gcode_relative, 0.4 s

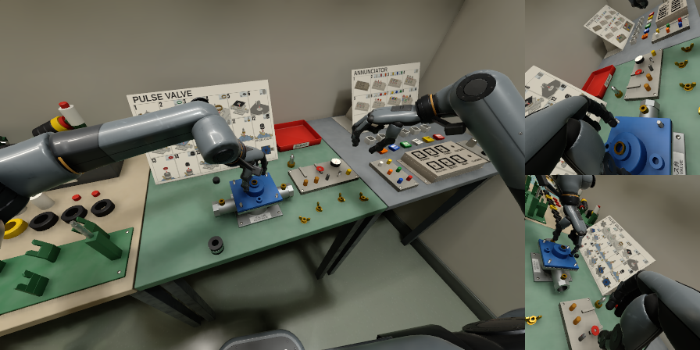R 525 -363 220, 13 15 -98, 64 74 20, 31, tips 17 23 123, 26 70 124, 6 71 124, -13 41 66. L 520 -40 132, 2 0 -100, -81 59 -1, 45, tips 16 -4 124, 27 -86 125, 6 -45 65, -13 -42 58. Base. Head -8 45. Camera 131 -11 536, 70 -10 -71, -14 -99 0

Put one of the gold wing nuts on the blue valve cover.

T2 G91 G1 X0.0 Y0.6 Z12.4 A0.0 B0.0 C0.0 S46.3
T2 M100 (thumb) 0.0 -2.1 0.0
T2 M100 (middle) 0.0 0.2 5.5
T2 M100 (ring) 0.2 1.5 4.7
